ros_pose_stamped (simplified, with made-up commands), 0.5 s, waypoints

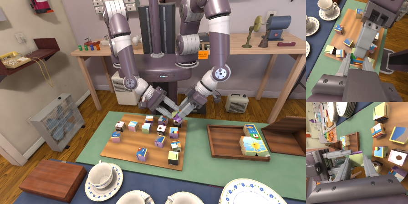R 375 144 911, 12 79 -60, 16 -61 -78, 38. L 373 180 914, 16 -61 -78, -99 -14 -9, 38. Base. Camera 894 202 1357, -78 -22 -59, -20 98 -9
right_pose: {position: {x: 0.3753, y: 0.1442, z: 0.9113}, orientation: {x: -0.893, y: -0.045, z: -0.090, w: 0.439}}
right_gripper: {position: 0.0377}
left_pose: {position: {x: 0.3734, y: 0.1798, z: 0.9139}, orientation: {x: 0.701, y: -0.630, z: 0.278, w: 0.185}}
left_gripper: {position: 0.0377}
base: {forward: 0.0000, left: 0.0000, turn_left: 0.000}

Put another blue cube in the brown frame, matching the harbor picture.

right_pose: {position: {x: 0.3749, y: 0.1447, z: 0.9114}, orientation: {x: -0.893, y: -0.045, z: -0.090, w: 0.439}}
right_gripper: {position: 0.0518}
left_pose: {position: {x: 0.3739, y: 0.1798, z: 0.9140}, orientation: {x: 0.702, y: -0.629, z: 0.278, w: 0.185}}
left_gripper: {position: 0.0277}
base: {forward: 0.0000, left: -0.0001, turn_left: 0.000}
